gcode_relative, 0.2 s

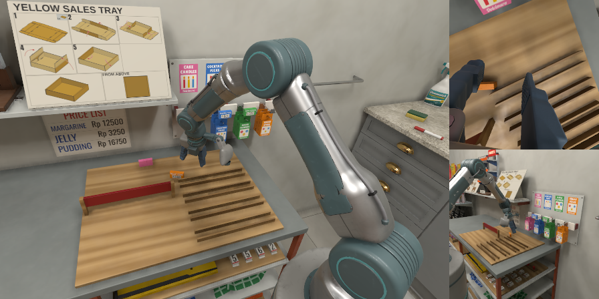R 667 49 892, 19 -24 -95, -78 -63 1, 69. Base. Camera -42 404 1507, 69 -45 -57, -50 -86 7

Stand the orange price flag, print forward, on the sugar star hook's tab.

G91 G1 X16.8 Y34.9 Z-10.6 A1.2 B0.8 C10.5 S69.1
